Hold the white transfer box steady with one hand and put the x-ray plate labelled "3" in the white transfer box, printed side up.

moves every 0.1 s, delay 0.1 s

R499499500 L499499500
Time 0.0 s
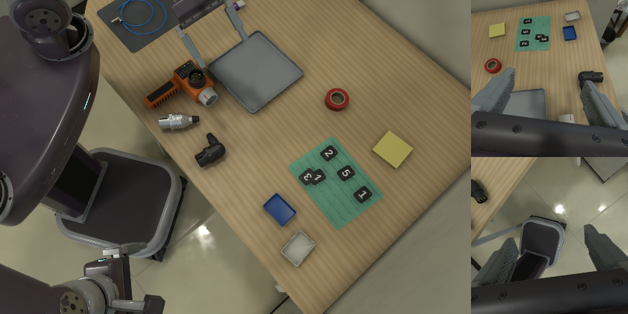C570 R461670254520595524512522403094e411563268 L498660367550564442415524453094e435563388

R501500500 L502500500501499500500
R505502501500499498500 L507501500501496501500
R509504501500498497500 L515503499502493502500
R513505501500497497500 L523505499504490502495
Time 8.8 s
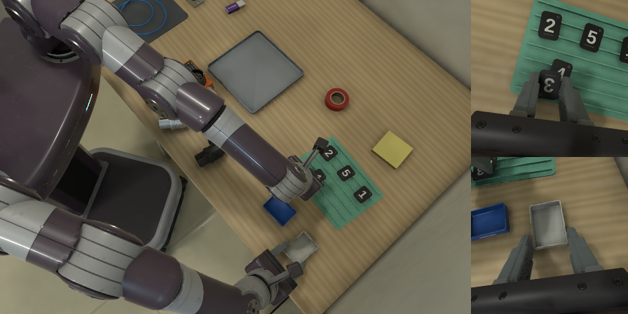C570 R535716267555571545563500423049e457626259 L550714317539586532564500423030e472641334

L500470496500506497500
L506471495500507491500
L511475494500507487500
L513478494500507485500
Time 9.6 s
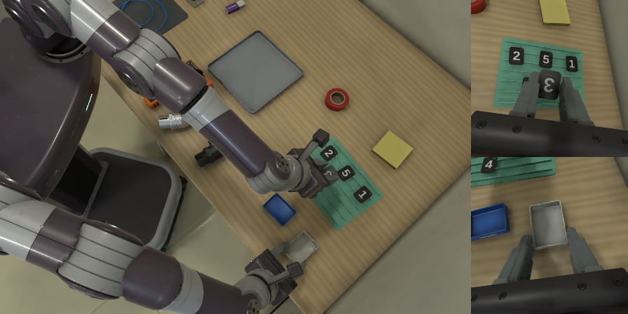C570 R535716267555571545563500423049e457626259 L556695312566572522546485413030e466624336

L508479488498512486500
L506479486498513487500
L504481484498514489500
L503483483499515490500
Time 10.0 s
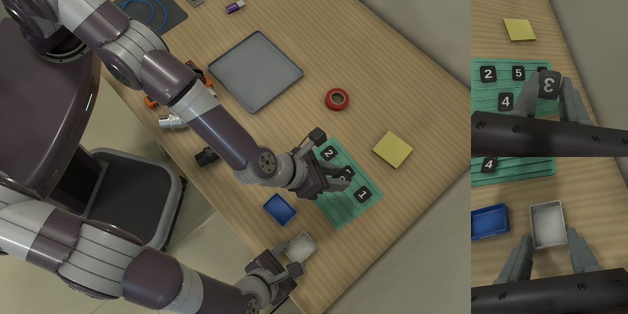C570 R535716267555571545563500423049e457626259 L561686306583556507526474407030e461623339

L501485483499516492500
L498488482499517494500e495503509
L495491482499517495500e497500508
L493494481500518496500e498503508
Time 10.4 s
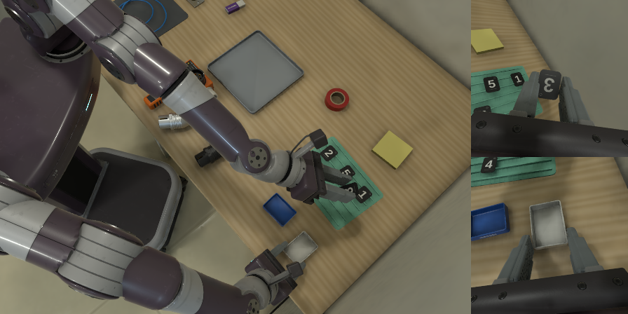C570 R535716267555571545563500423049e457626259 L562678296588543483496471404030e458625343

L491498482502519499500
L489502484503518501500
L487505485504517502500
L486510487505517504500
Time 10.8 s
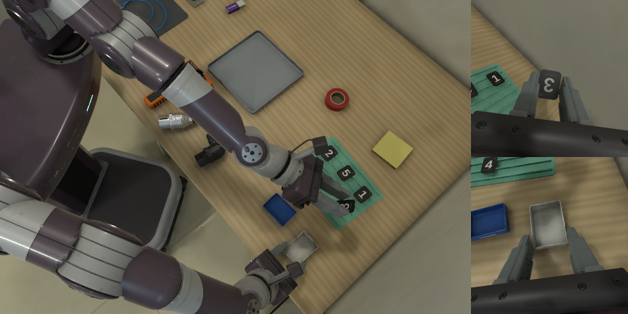C570 R535716267555571545563500423049e457626259 L558678288582542461470474408030e456627346

L485513489506517505500
Re499502500 L484515492508515506500e508495500
L484518495510514507500
L484519497511513507500
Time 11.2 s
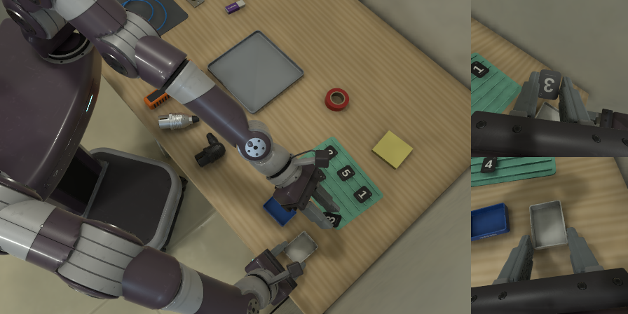C570 R535716267555571545563500423049e457626259 L552684283567553448450480416030e457628347

L484521500512511508500
L484520503513509508500
L485520506514508508500
L486520509515507508500
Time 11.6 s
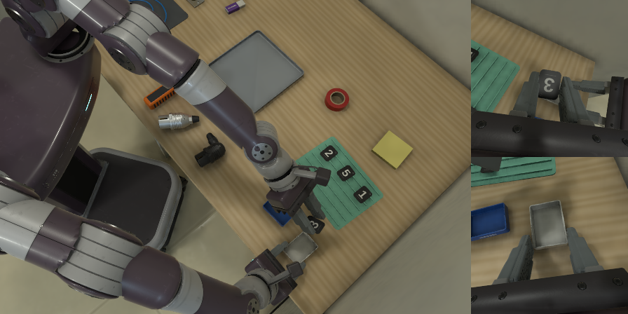C570 R535716267555571545563500423049e457626259 L545694282551569449438488423030e463620344

L486520508515506507500
L487518505513507505500
L490515502509509503500
L492511498505509502500
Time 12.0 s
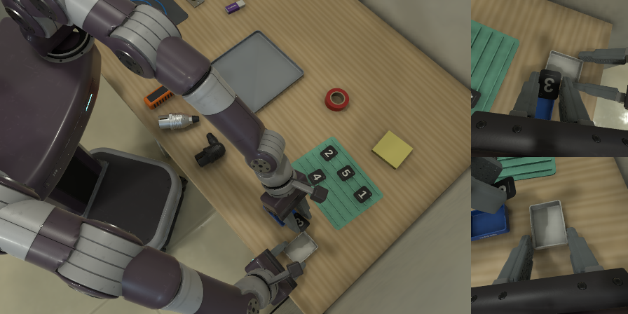C570 R535716267555571545563500423049e457626259 L540703285538584461430498428030e468617339

L494507495502507501500
L496504496501505500500
L498501498500503500500
hold
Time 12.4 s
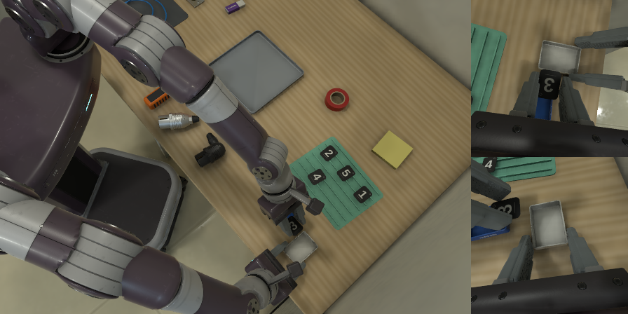C570 R535716267555571545563500423049e457626259 L537707283532587462423500436030e468620338

hold
L503500495
L507501487501499501500
L509502482502499502500e509521486
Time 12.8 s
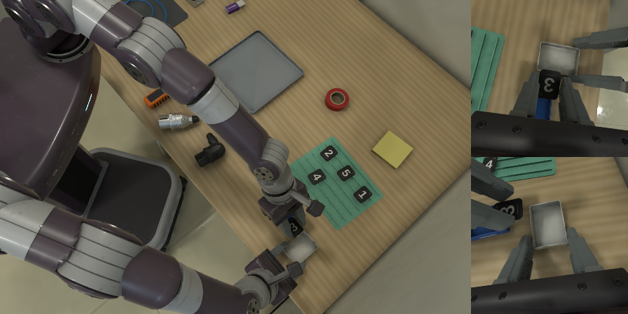C570 R535716267555571545563500423049e457626259 L538707282532586461422500437030e469622337

L511502480502500502500
L509504484501500501500
L506507489501499500500
L503508495
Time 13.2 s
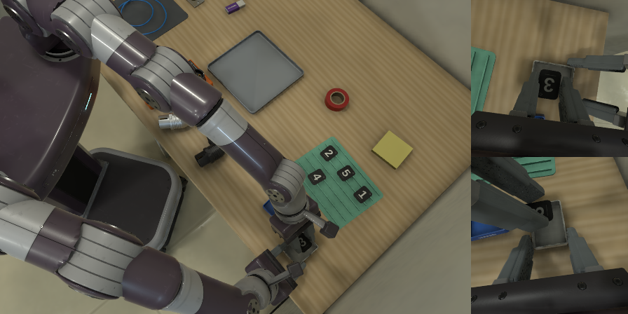C570 R535717267555571545563500423049e457626259 L542709274529589464423499436030e472634332

L500510499
L499509501
L499508501
L499507501
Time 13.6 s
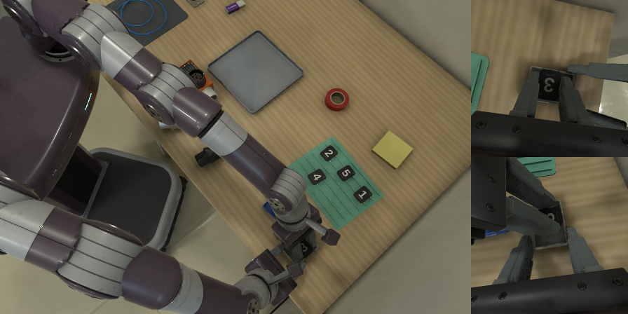C570 R535716267555571545563500423049e457626259 L543714272529589465423500436030e472642331

L499507502
hold
L498500502
hold
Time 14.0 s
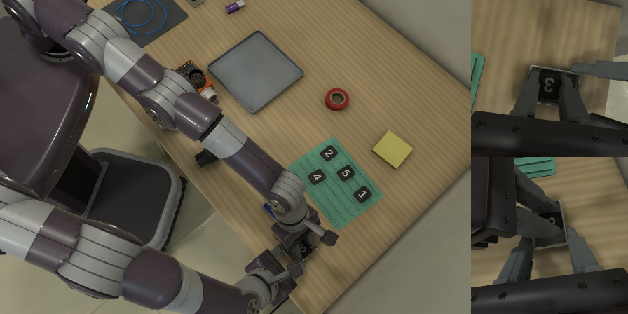C570 R535716267555571545563500423049e457626259 L544717272529589465423500436030e472647331

hold
L498499501500500500504
hold
L498497502
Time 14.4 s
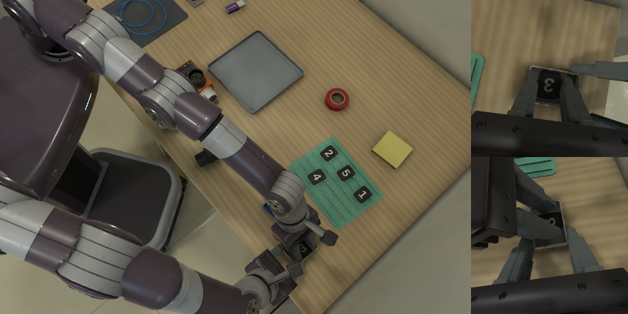C570 R535716267555571545563500423049e457626259 L544717272529589465423500436034e472647331

L498491502
L498484502
L497479505
R499499501500500499512 L496475510500500500514
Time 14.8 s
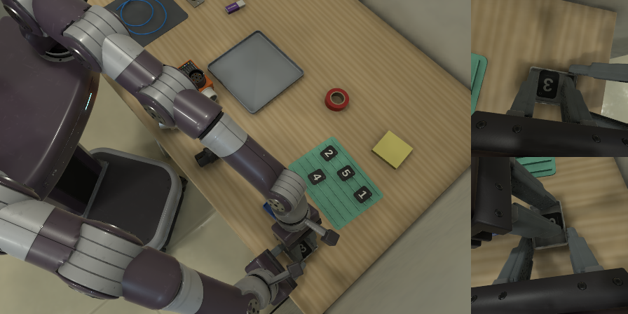C570 R535716267555571545563500423049e457626259 L544714272530589465423500436034e472643331

L493468516
L490462520500500501518
L488462520
R498497500 L488467519501500501506
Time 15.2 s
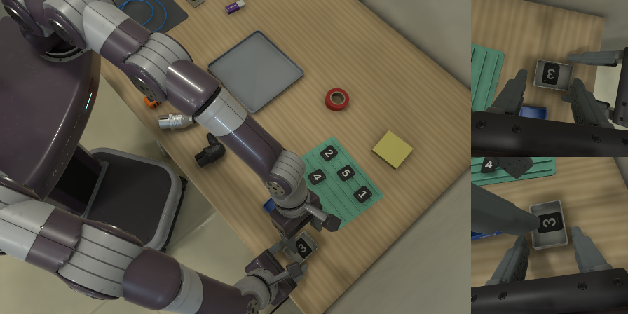C570 R535717267555570545563500423061e457626259 L541700278530589464423500436064e471622335

R495492498 L491476514
R492485495499500500507 L495485509
R490477493 L497492505
R487472492500500500509
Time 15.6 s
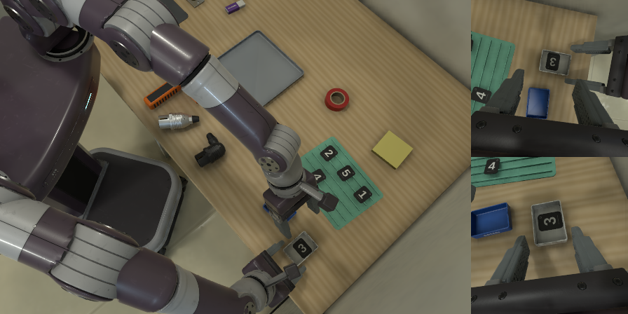C570 R533713266555570545563499422068e456622258 L538690283529589465423500436070e468609339

R486469491
R486469491500500501504
R489475494
R492483496
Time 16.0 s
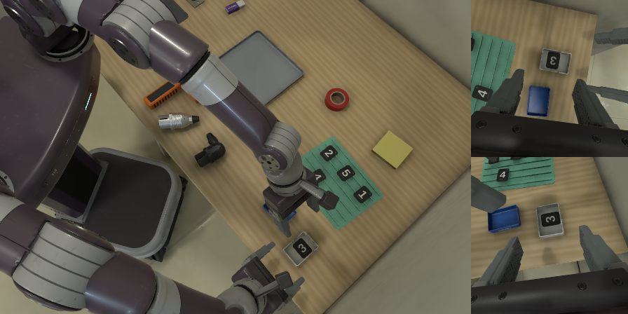C570 R528701261556570544563499422081e451610256 L538689284529589465423500436070e468608339

hold
R498498501
hold
R499498501
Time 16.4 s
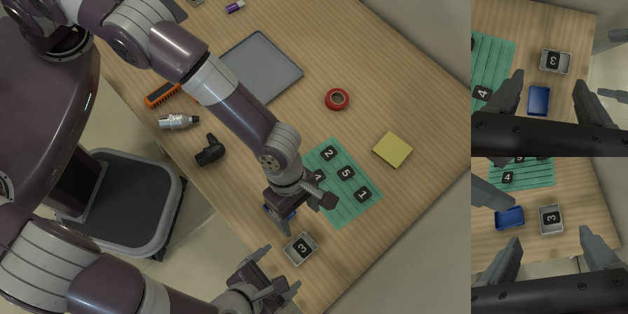C570 R526697260555571544563500422081e449606256 L538689284529589465423500436070e468608339

hold
hold
hold
hold
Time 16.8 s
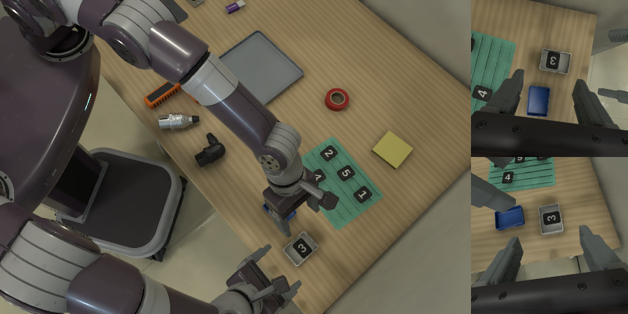C570 R526696260555571544563500422081e449606256 L538689284529589465423500436070e468608339

hold
hold
hold
hold
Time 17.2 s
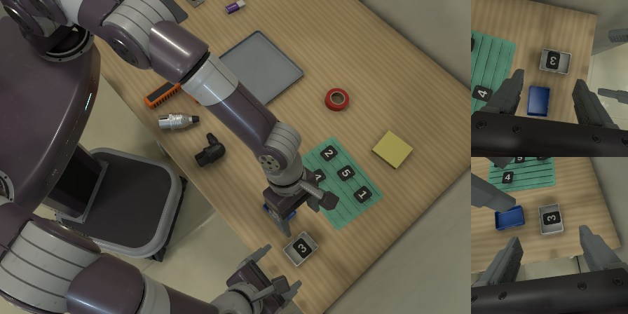C570 R526696260555571544563500422081e449606256 L538689284529589465423500436070e468608339

hold
hold
hold
hold
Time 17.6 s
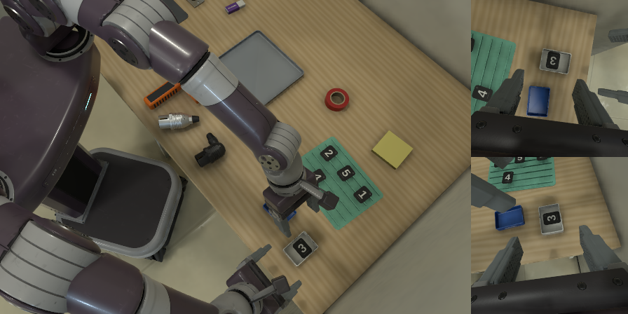C570 R526696260555571544563500422081e449606256 L538689284529589465423500436070e468608339

done
